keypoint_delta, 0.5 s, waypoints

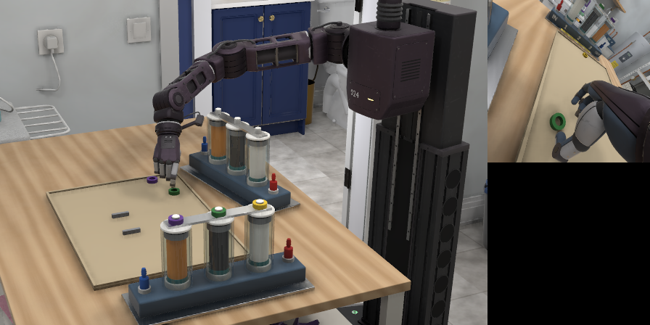R -165 809 1825, 0 100 0, 3 0 -100, 34, tips 13 7 92, 13 71 93, 5 37 62, -9 34 55, -18 33 50. Base. Camera 847, 0 38 92, 100 -1 0

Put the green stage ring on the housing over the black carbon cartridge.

R498530500501500489500500511t500508498i500493497m500500500r500500500l500500500 B500500500
